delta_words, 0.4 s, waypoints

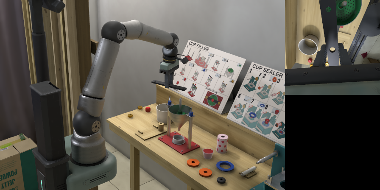R 131 785 1877, -1 100 0, -55 0 -84, 26. Camera 1075, 0 41 91, 100 0 0

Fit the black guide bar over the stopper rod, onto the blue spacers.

R right 50 down 8 near 65 cw 18 close 10
